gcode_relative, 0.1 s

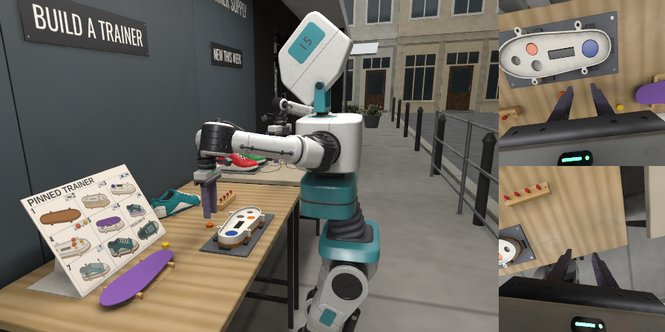R 301 -300 192, 0 0 -100, -38 -92 0, 51. L 440 188 93, 0 0 -100, -1 100 0, 44. Base. Camera -77 1210 526, 33 -92 -23, -94 -33 -3

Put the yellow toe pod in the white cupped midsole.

T1 G91 G1 X0.0 Y0.0 Z0.0 A0.0 B0.0 C0.0 S50.9
T2 G91 G1 X15.0 Y16.2 Z-1.5
